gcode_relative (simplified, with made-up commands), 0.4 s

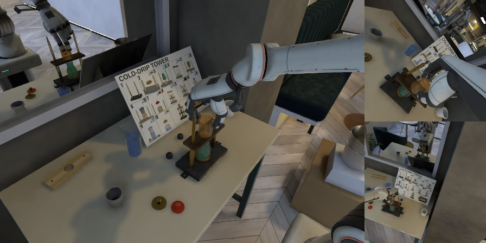R 544 -126 195, 4 -19 -98, 98 17 0, 47, tips 21 33 176, 33 101 178, 9 102 177, -15 61 79, -31 60 72. Base. Camera 221 393 689, 49 -60 -64, -76 -65 2

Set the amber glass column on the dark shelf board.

G91 G1 X0.1 Y-0.2 Z0.7 A0.0 B0.0 C0.8 S52.0
M100 (thumb) -0.7 -9.7 1.3
M100 (index) 0.5 6.4 0.7
M100 (middle) 0.1 6.7 1.5
